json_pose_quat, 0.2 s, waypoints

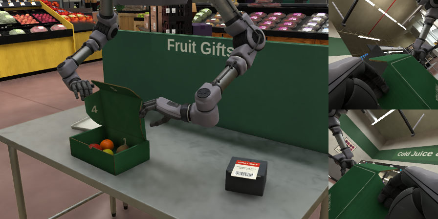R 209 -177 989, 31 71 -64, 25 58 77, 30, tips 15 23 124, 23 70 125, 5 68 125, -13 70 122, -33 71 109. L 214 173 989, 28 -72 -64, -24 59 -77, 31, tips 15 -24 124, 23 -70 126, 5 -68 125, -13 -70 122, -33 -71 109. Base. Camera 1109 1032 1423, -72 -63 -31, -66 76 -2
{"right": {"position": [0.209, -0.177, 0.989], "rotation": [0.087, 0.182, 0.886, 0.418], "gripper": 0.030, "thumb": [0.015, 0.023, 0.124], "index": [0.023, 0.070, 0.125], "middle": [0.005, 0.068, 0.125], "ring": [-0.013, 0.070, 0.122], "little": [-0.033, 0.071, 0.109]}, "left": {"position": [0.214, 0.173, 0.989], "rotation": [0.080, -0.170, 0.889, -0.418], "gripper": 0.031, "thumb": [0.015, -0.024, 0.124], "index": [0.023, -0.070, 0.126], "middle": [0.005, -0.068, 0.125], "ring": [-0.013, -0.070, 0.122], "little": [-0.033, -0.071, 0.109]}, "base": [0.000, 0.000, 0.000]}

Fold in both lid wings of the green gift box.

{"right": {"position": [0.218, -0.156, 0.988], "rotation": [0.039, 0.085, 0.903, 0.420], "gripper": 0.034, "thumb": [0.015, 0.022, 0.124], "index": [0.023, 0.071, 0.125], "middle": [0.005, 0.074, 0.127], "ring": [-0.013, 0.073, 0.123], "little": [-0.033, 0.072, 0.109]}, "left": {"position": [0.222, 0.150, 0.988], "rotation": [0.034, -0.073, 0.904, -0.421], "gripper": 0.034, "thumb": [0.015, -0.023, 0.124], "index": [0.022, -0.071, 0.126], "middle": [0.005, -0.074, 0.126], "ring": [-0.013, -0.073, 0.122]}}
